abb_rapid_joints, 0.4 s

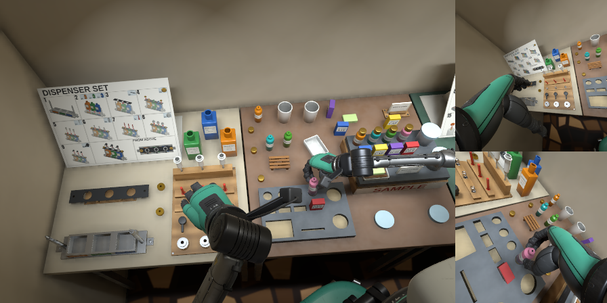R joints 64 54 -69 118 48 -73 65, 473 -124 89, -13 13 -98, 99 2 -13, 22, tips 15 29 124, 24 66 126, 6 65 125, -10 43 56, -22 42 51. L joints 100 59 -48 117 81 -109 50, 427 222 426, 0 1 -100, -100 0 0, 96, tips 15 12 123, 21 -106 124, 4 -106 125, -13 -107 122, -28 -104 102. Torso joints 269. Base. Camera 216 294 1056, 45 -23 -87, -53 -84 -6
T_ROB_R: MoveAbsJ [64.0,53.6,-69.4,118.5,48.4,-73.4,65.2], vmax, fine, tool0;
T_ROB_R: g_MoveTo 21.7;
T_ROB_R: Set_thumb [14.8,28.5,123.9];
T_ROB_R: Set_index [23.6,65.9,125.6];
T_ROB_R: Set_middle [6.4,64.6,124.8];
T_ROB_R: Set_ring [-10.0,43.2,55.7];
T_ROB_R: Set_little [-22.0,42.0,51.1];
T_ROB_L: MoveAbsJ [100.0,58.6,-48.0,116.9,80.6,-109.0,50.4], vmax, fine, tool0;
T_ROB_L: g_MoveTo 96.0;
T_ROB_L: Set_thumb [15.1,12.0,123.1];
T_ROB_L: Set_index [21.1,-105.7,124.2];
T_ROB_L: Set_middle [4.0,-106.2,125.3];
T_ROB_L: Set_ring [-12.5,-106.9,121.5];
T_ROB_L: Set_little [-28.1,-104.4,102.2];
Set_torso [269.3];
Set_base [0.0,0.0,0.0];

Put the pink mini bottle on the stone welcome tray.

T_ROB_R: MoveAbsJ [62.5,54.9,-69.9,120.7,44.0,-71.6,67.1], vmax, fine, tool0;
T_ROB_R: g_MoveTo 6.2;
T_ROB_R: Set_thumb [15.8,36.0,122.1];
T_ROB_R: Set_index [23.1,60.4,124.1];
T_ROB_R: Set_middle [6.3,61.6,123.8];
T_ROB_R: Set_ring [-10.3,42.7,55.7];
T_ROB_R: Set_little [-21.6,42.0,51.2];
